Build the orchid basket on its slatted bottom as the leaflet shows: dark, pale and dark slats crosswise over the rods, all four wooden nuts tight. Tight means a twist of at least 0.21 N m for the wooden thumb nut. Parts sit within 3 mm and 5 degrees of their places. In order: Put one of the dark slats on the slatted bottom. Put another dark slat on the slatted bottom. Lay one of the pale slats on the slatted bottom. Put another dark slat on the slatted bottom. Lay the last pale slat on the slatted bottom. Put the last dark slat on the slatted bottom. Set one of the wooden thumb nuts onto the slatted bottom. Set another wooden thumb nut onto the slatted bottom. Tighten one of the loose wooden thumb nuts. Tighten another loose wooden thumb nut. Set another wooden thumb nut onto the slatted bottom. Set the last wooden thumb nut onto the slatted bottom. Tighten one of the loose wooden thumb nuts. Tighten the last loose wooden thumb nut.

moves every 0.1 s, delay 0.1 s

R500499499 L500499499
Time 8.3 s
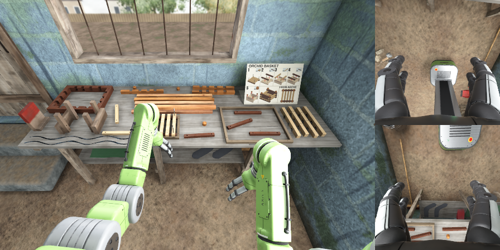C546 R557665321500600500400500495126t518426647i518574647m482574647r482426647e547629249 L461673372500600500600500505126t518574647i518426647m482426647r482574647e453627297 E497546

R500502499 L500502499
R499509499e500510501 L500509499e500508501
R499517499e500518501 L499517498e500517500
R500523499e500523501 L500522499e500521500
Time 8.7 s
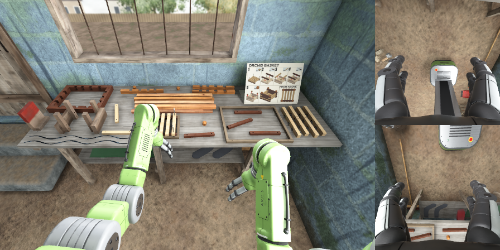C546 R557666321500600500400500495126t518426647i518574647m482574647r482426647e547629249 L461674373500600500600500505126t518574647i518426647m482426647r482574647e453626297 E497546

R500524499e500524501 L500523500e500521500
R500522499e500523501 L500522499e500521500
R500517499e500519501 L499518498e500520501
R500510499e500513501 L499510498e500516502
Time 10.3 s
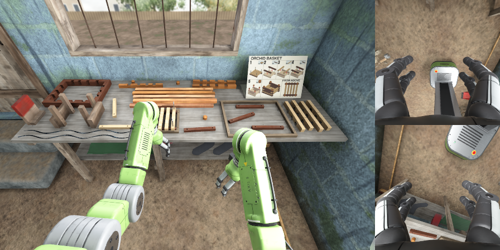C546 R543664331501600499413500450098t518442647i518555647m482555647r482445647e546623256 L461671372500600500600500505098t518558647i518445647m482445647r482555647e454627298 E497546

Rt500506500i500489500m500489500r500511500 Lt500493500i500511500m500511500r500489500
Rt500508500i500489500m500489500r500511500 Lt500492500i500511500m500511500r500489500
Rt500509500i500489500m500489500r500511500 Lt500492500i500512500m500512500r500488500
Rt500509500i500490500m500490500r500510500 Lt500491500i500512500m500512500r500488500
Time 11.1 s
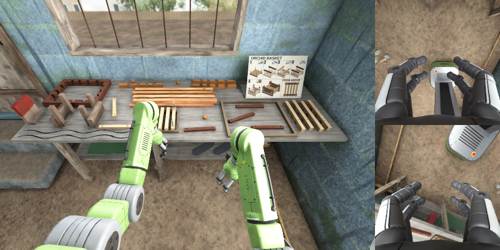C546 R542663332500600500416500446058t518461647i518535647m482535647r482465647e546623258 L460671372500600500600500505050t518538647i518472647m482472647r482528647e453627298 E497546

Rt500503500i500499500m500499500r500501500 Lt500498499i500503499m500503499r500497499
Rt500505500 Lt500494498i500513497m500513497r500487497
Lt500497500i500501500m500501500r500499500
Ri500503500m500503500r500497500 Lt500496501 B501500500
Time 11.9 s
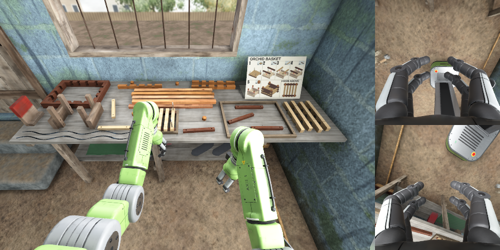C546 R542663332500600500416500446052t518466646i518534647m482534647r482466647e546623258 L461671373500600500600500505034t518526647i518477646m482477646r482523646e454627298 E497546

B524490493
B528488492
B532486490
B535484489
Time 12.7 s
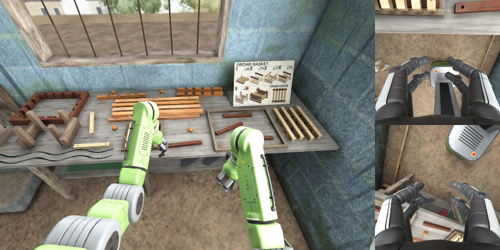C546 R542663332500600500416500446052t518466646i518534647m482534647r482466647e546623258 L461671373500600500600500505034t518525647i518475646m482475646r482525646e454627298 E497546

B551478485
B553476484
B555475483
B556475483
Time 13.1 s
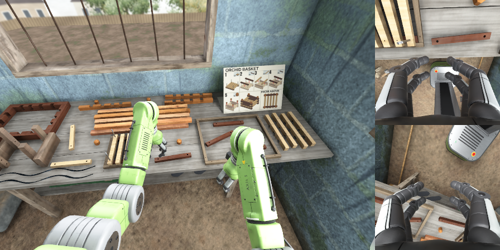C546 R542663332500600500416500446052t518466646i518534647m482534647r482466647e545623255 L461671372500600500600500505034t518525647i518475646m482475646r482525646e452627294 E497546

B557475483
B557475483
B557475483
B557475483
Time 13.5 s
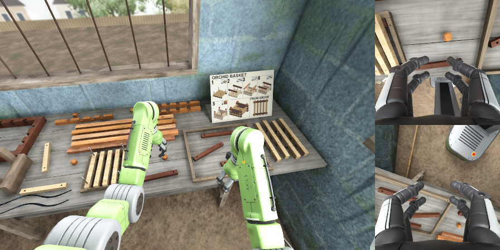C546 R542663332500600500416500446052t518466646i518534647m482534647r482466647e545623255 L460671372500600500600500505034t518525647i518475646m482475646r482525646e452627294 E497546

B556476483
B554476483
B553477484
B551478485
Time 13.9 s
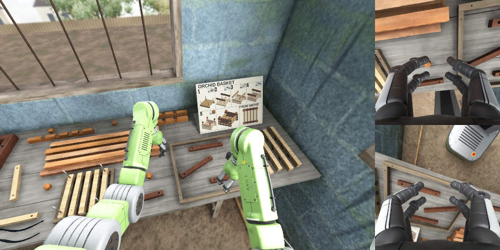C546 R542663332500600500416500446052t518466646i518534647m482534647r482466647e545623254 L460671372500600500600500505034t518525647i518475646m482475646r482525646e452627294 E497546

B549479485
B546479486
B543481487
B540483488
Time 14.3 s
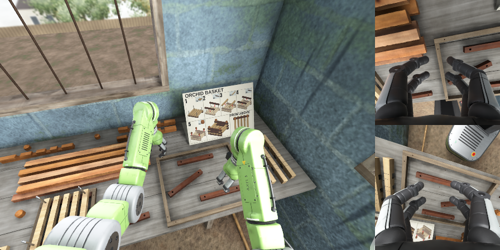C546 R542663331500600500416500446052t518466646i518534647m482534647r482466647e546623257 L460671372500600500600500505034t518525647i518475646m482475646r482525646e453627297 E497546

B537484489
B533486490
B528488492
B524490493
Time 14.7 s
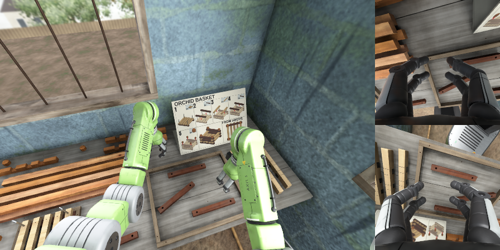C546 R542663331500600500416500446052t518466646i518534647m482534647r482466647e546623256 L460671372500600500600500505034t518525647i518475646m482475646r482525646e453627296 E497546

B519491494
B515493495
B510496497
B505498499
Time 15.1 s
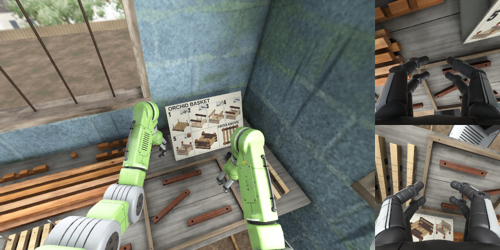C546 R542663331500600500416500446052t518466646i518534647m482534647r482466647e545623256 L460671372500600500600500505034t518525647i518475646m482475646r482525646e453627296 E497546

hold
hold
hold
hold
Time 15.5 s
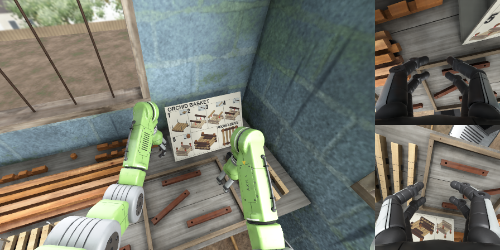C546 R542663332500600500416500446052t518466646i518534647m482534647r482466647e546623258 L460671372500600500600500505034t518525647i518475646m482475646r482525646e454627298 E497546

hold
E500502
E504517
E509541
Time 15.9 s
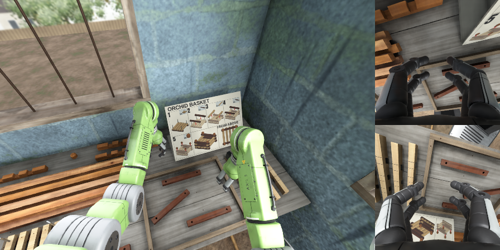C546 R542663332500600500416500446052t518466646i518534647m482534647r482466647e546623258 L460671372500600500600500505034t518525647i518475646m482475646r482525646e453627297 E497546

E513561
E513562
E508542
hold
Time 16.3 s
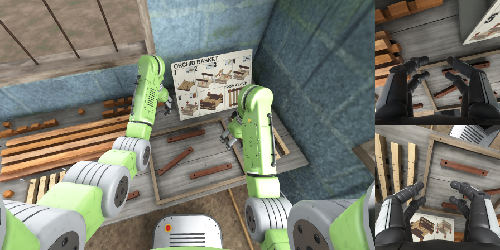C559 R547659333500600500413500450052t518466646i518534647m482534647r482466647e547618259 L468667377500600500600500500034t518525647i518475646m482475646r482525646e457623303 E500559

hold
hold
hold
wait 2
R494506494500490500500 L507503495500488500500
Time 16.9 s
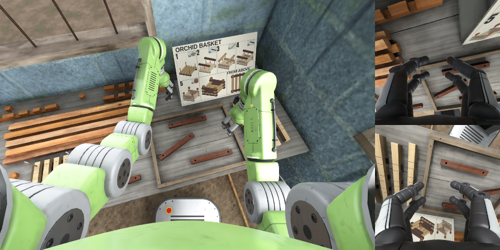C562 R548658333500600500413500451052t518466646i518534647m482534647r482466647e547618259 L469666378500600500600500500034t518525647i518475646m482475646r482525646e457622304 E500562

R488515489500478500500 L514508491500475500500
R482523483500467500500 L521512487500463500500
R477528479500458500500 L526515485500455500500
R475530478501454500500 L528517484500451500500
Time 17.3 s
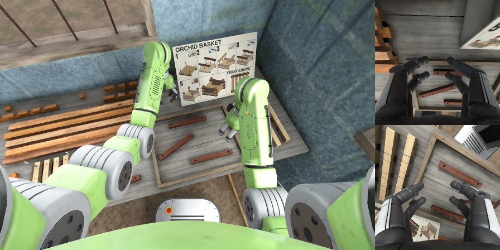C562 R543665329500600500432500427052t518466646i518534647m482534647r482466647e547620254 L474669375500600500594500534034t518525647i518475646m482475646r482525646e460624301 E500562

R475531478501455500500 L529517484501450500500
R476529479500457500500 L529516484501450500500
R479526481500461501500 L528517484500450500500
R484520485500471501500 L527516485500452500500
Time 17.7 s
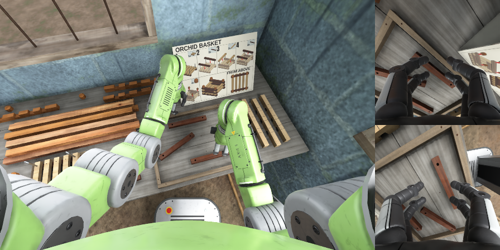C562 R532678320501600500493500400052t518466646i518534647m482534647r482466647e548624245 L487677369500600500547500589034t518525647i518475646m482475646r482525646e464628296 E500562

R489512491500482500500 L524515486500456499500
R495506495500491500500 L518511489500466499500
L512507492500478500500
L506502496500489500500
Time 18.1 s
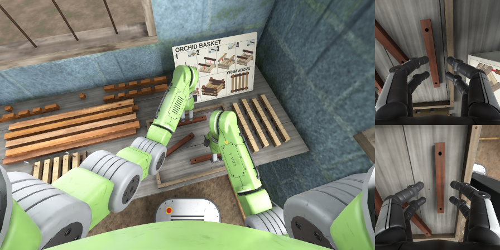C562 R527685316501600500525500403052t518466646i518534647m482534647r482466647e548625242 L497684363500600500484500599034t518525647i518475646m482475646r482525646e468629292 E500562

L502500498500496499500
R499499499
hold
hold
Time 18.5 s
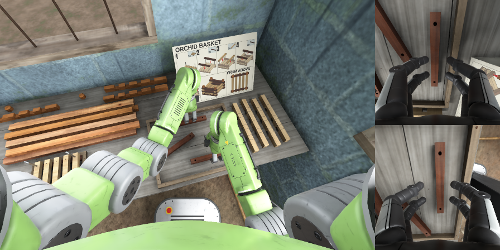C562 R527684316500600500525500403052t518466646i518534647m482534647r482466647e549625242 L499684362500600500474500597034t518525647i518475646m482475646r482525646e468630292 E500562

L499499499
L499503497
L499510494
L499516493
L499520495
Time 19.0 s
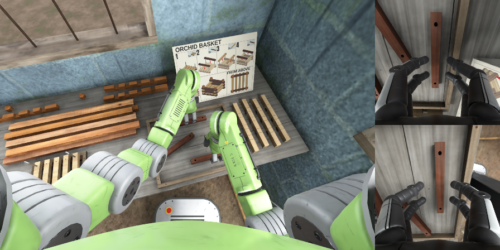C562 R527684316500600500525500403052t518466646i518534647m482534647r482466647e549625242 L499687361500600500474500597034t518525647i518475646m482475646r482525646e468630291 E500562

L499521497
L499516498501500500500
L499509499
L499503499
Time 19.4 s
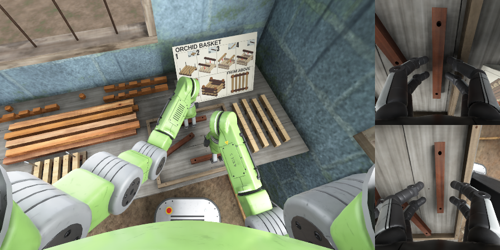C562 R527684316500600500525500403052t518466646i518534647m482534647r482466647e549625242 L499695360500600500474500597034t518525647i518475646m482475646r482525646e468631290 E500562

hold
Lr500501501
hold
L499501499t500495500i500504500m500504500r500496500
Lr500495500
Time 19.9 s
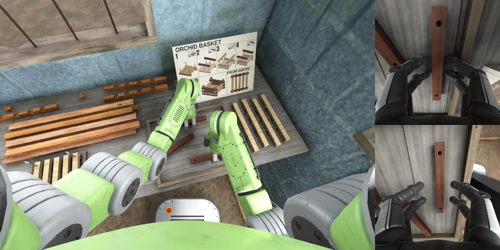C562 R527684316500600500525500403052t518466646i518534647m482534647r482466647e548625242 L499696360500600501474499597034t518525647i518475646m482475646r482525647e467632289 E500562

Lt500495500i500504500m500504500
Lt500495500i500504500m500504500r500496500
Lt500495500i500504500m500504500r500496500
Lt500495500i500504500m500504500r500495500
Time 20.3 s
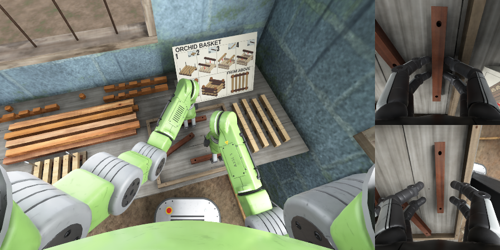C562 R527684316500600500525500403052t518466646i518534647m482534647r482466647e549625242 L498696360500600500474500597023t518519647i518480646m482480646r482520646e467632289 E500562

Lt500499500i500504500m500504500r500495500
Lt500498500i500501500m500501500r500499500
Lt500489495i500515494m500515494r500486494
Lt500479489i500528486m500528486r500472485
Lt500473485i500537479m500537479r500464478
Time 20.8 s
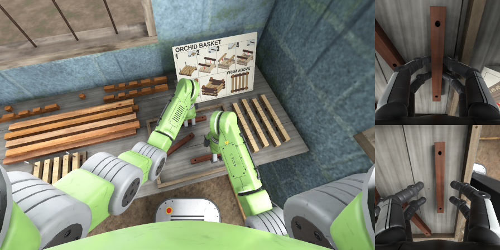C562 R527684316500600500525500403052t518466646i518534647m482534647r482466647e549625242 L498696360500600500474500597017t518515646i518482646m482483646r482516646e467632289 E500562

Lm500536480r500465480
Lt500475487
hold
L500499499
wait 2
R499498497 L491487496
R499497494 L481475492
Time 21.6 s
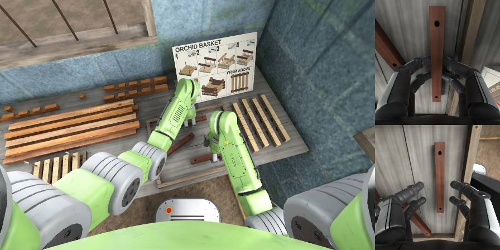C562 R527684316500600500525500403052t518466646i518534647m482534647r482466647e548625242 L498696360500600500474500597015t518514646i518483646m482483646r482515645e467632289 E500562

R499497495 L464475485
L448482479
L441487476
L439490476499500501500
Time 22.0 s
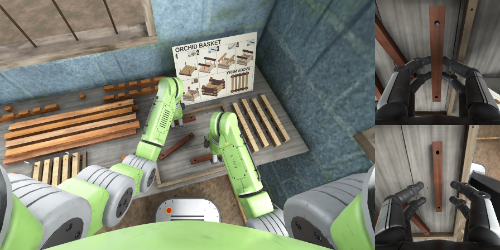C562 R527684315500600500525500403052t518466646i518534647m482534647r482466647e549625241 L481686353501600501474499597015t518514646i518483646m482483646r482515645e460637281 E500562

L439492476
L440493476
L440492475
L440492475499501501500
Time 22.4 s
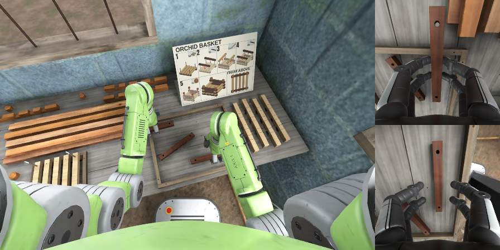C562 R527684315500600500525500403052t518466646i518534647m482534647r482466647e549625241 L455683343501600501474499597015t518514646i518483646m482483646r482515645e451642270 E500562

L440492475
L440492473
L442492469
L445492466
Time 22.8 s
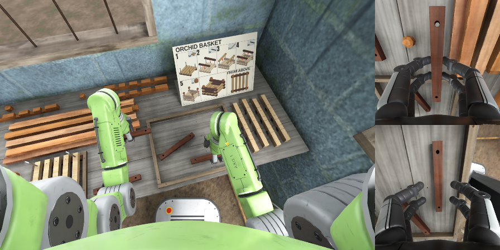C562 R527684315500600500525500403052t518466646i518534647m482534647r482466647e549625241 L429679332501600501475500597015t518514646i518483646m482483646r482515645e446643262 E500562

L447491462499500502500
L450491459
L452492456
L452492455
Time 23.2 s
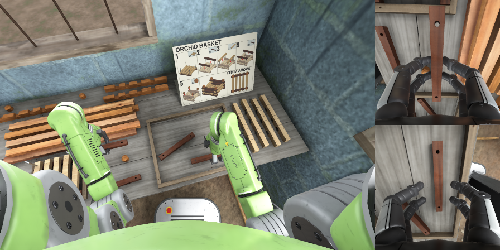C562 R527684315500600500525500403052t518466646i518534647m482534647r482466647e549625241 L406676316500600501475499597015t518514646i518483646m482483646r482515645e444642255 E500562

L452492455499501501500
L452491456
L452491455
L453491455499500502500
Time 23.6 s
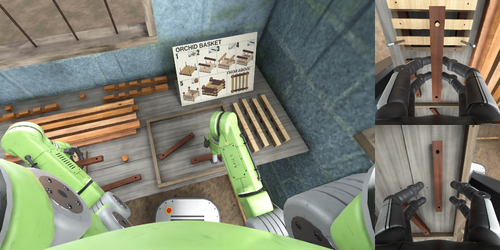C562 R527684315500600500525500403052t518466646i518534647m482534647r482466647e549625242 L385672297500600501476500597015t518514646i518483646m482483646r482515645e442638253 E500562

L455491457
L458492460
L467494468t500476488i500537479r500467482
L477495477
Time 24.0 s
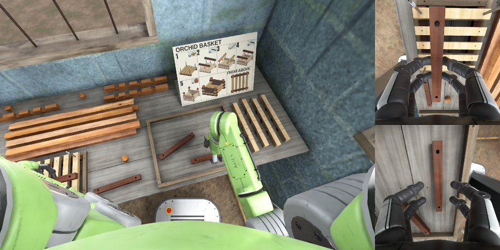C562 R527684315500600500525500403052t518466646i518534647m482534647r482466647e549625242 L366669280499600500476499597015t518514646i518483646m482483646r482515645e435635253 E500562

L489496488
hold
hold
hold
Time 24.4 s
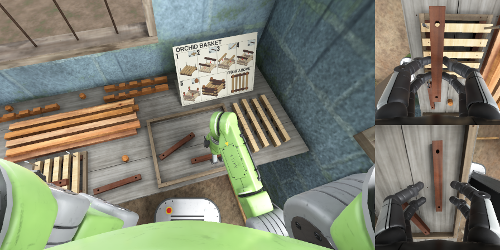C562 R527684315500600500525500403052t518466646i518534647m482534647r482466647e549625242 L362668276499600500476500597015t518514646i518483646m482483646r482515645e431634253 E500562

hold
hold
hold
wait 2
L503500493498501501500
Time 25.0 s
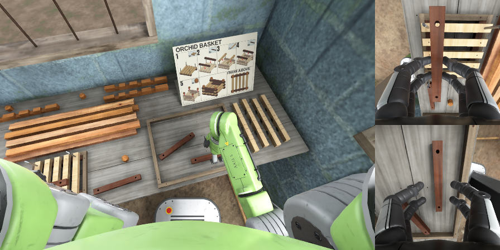C562 R527684315500600500525500403052t518466646i518534647m482534647r482466647e549625242 L362668276499600500476500597015t518514646i518483646m482483646r482515645e431634253 E500562

L504500487496500502500
L504499486495500502500
L504500488495500501500
Re500501500 L503502492e506495498
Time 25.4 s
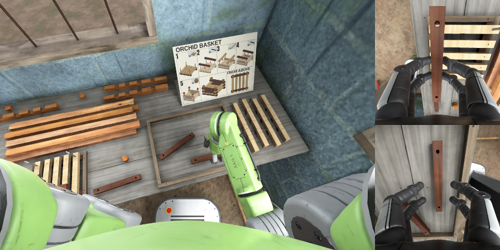C562 R527684315500600500525500403052t518466646i518534647m482534647r482466647e549625242 L363669271496600494476505597015t518514646i518483646m482483646r482515645e433634252 E500562

L502505497e504496498
L501506499e502501499
L501507500e501504500
L501507500e502503500
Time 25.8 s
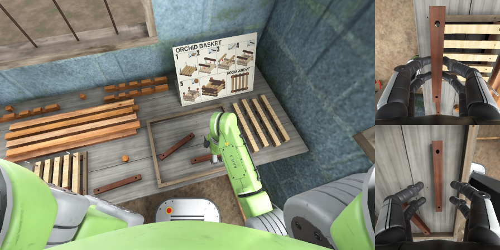C562 R527684315500600500525500403052t518466646i518534647m482534647r482466647e549626242 L363671269496600492476507597015t518514646i518483646m482483646r482515645e435633252 E500562

L501508501
L502508500
L502507500500500501500
L501507500
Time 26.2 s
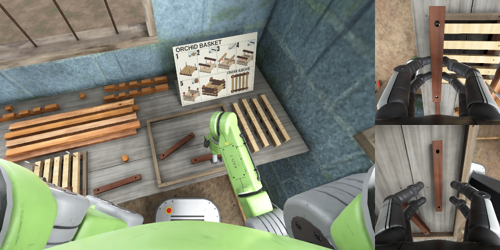C562 R527684315500600500525500403052t518466646i518534647m482534647r482466647e549626242 L364675270496600492476507597015t519514646i518483646m482483646r482515645e436635252 E500562

L501507500
L501505499502500499500
L500504499504500498500
hold
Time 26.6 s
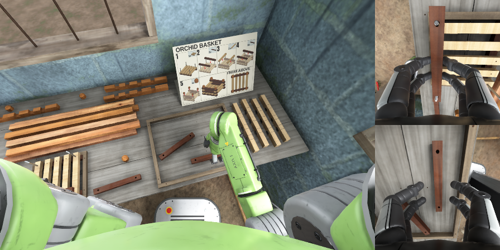C562 R527684315500600500525500403052t518466646i518534647m482534647r482466647e549626242 L363678270497600494476505597015t519514646i518483646m482483646r482515645e436636251 E500562

L500500499
L501499499501500500500
hold
hold
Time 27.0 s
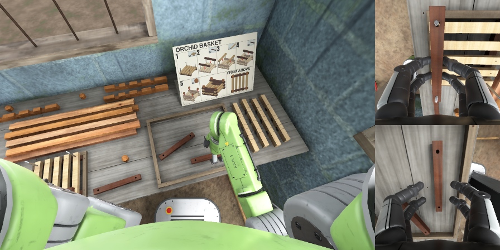C562 R527684315500600500525500403052t518466646i518534647m482534647r482466647e549626242 L363678269497600496476503597015t519514646i518483646m482483646r482515645e436636251 E500562

L500510499502500499500
L500520498503500498500
L500521498
L500517499
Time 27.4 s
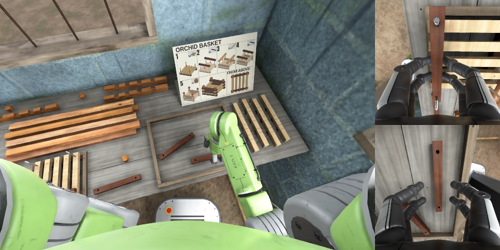C562 R527684315500600500525500403052t518466646i518534647m482534647r482466647e549626242 L363684269500600499476501597015t519514646i518483646m482483646r482515645e436637251 E500562

L500509500
hold
hold
hold
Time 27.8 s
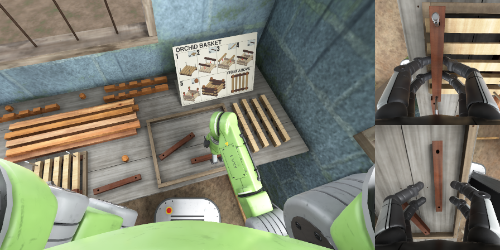C562 R527684315500600500525500403052t518466646i518534647m482534647r482466647e549626242 L363687269499600499476501597015t519514646i518483646m482483646r482515645e437639250 E500562

R500508499t500502500i500497500m500497500r500503500
R500516498t500505500i500495500m500495500r500505500
R501521498i500495500m500495500r500505500
R501523498t500505500i500495500m500495500r500505500
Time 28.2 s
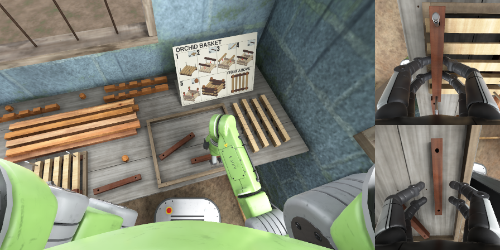C562 R527688315500600500525500403046t518469646i518531647m482531647r482469647e549627242 L363688269499600499476501597015t519514646i518483646m482483646r482515645e437639250 E500562

R501520498t500505500i500495500m500495500r500505500 Li500537478m500536480
R501514499501500501500t500505500i500495500m500495500r500505500
R501507500t500505500i500495500m500495500r500505500
Rt500505500i500495500m500495500r500505500
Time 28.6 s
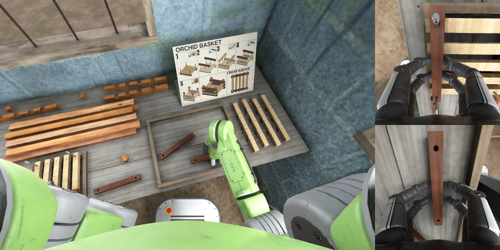C562 R527696315500600500525500403034t518475646i518525647m482525647r482475647e550629241 L363688269499600499476501597015t519514646i518483646m482484646r482515645e437639250 E500562

Rt500505500i500495500m500495500r500505500
Rt500505500i500495500m500495500r500505500
Rt500504500i500495500m500495500r500505500
Rt500504500i500495500m500495500r500505500
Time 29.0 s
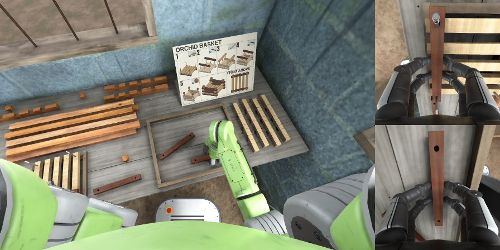C562 R527696315500600500525500403022t518482646i518519647m482519647r482481647e550630241 L363688269499600499476501597015t519514646i518483646m482484646r482515645e437639250 E500562

Rt500499500i500495500m500495500r500505500
Rt500504498i500493497m500493497r500507497
R500500499t500515493i500479490m500479490r500521490
Rt500525488i500467482m500467482r500534481
